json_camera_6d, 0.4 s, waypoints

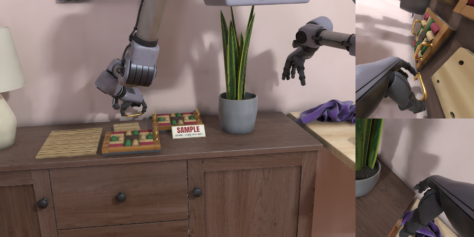R 444 -148 1507, 2 96 29, -28 -27 92, 96, tips 15 -12 123, 26 105 124, 5 106 125, -16 106 122, -40 102 103. L -183 -28 1633, -13 60 79, -91 24 -33, 45, tips 12 -4 125, 24 -86 126, 5 -44 64, -12 -41 57, -28 -39 52. Base. Camera 499, -3 -96 -29
{"right": {"position": [0.444, -0.148, 1.507], "rotation": [-0.959, 0.099, -0.265, -0.283, -0.274, 0.919], "gripper": 0.096, "thumb": [0.015, -0.012, 0.123], "index": [0.026, 0.105, 0.124], "middle": [0.005, 0.106, 0.125], "ring": [-0.016, 0.106, 0.122], "little": [-0.040, 0.102, 0.103]}, "left": {"position": [-0.183, -0.028, 1.633], "rotation": [0.387, 0.765, -0.516, -0.914, 0.241, -0.327], "gripper": 0.045, "thumb": [0.012, -0.004, 0.125], "index": [0.024, -0.086, 0.126], "middle": [0.005, -0.044, 0.064], "ring": [-0.012, -0.041, 0.057], "little": [-0.028, -0.039, 0.052]}, "base": [0.000, 0.000, 0.000]}

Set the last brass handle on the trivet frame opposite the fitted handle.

{"right": {"position": [0.444, -0.148, 1.508], "rotation": [-0.959, 0.099, -0.266, -0.284, -0.273, 0.919], "gripper": 0.096, "thumb": [0.015, -0.012, 0.123], "index": [0.026, 0.105, 0.124], "middle": [0.005, 0.106, 0.125], "ring": [-0.016, 0.106, 0.122], "little": [-0.040, 0.102, 0.103]}, "left": {"position": [-0.197, -0.031, 1.586], "rotation": [0.644, 0.493, -0.584, -0.754, 0.280, -0.594], "gripper": 0.031, "thumb": [0.014, -0.017, 0.125], "index": [0.023, -0.073, 0.125], "middle": [0.005, -0.045, 0.063], "ring": [-0.012, -0.043, 0.056], "little": [-0.027, -0.040, 0.051]}, "base": [0.000, 0.000, 0.000]}
